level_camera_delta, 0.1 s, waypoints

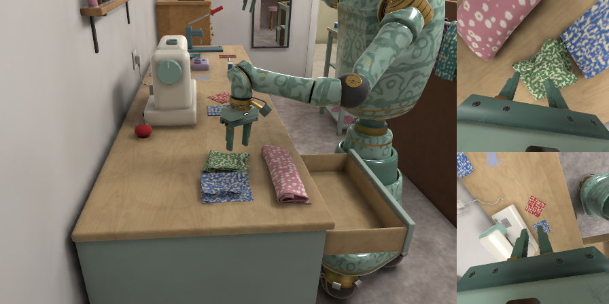R 81 174 1653, -26 97 0, 95 26 -17, 20. L 28 494 1021, -6 100 1, -77 -4 -64, 52. Base. Camera 686, 0 46 89, 100 0 0

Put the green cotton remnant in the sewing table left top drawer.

R501499500500499500500 L497500502500490500500 B500500500
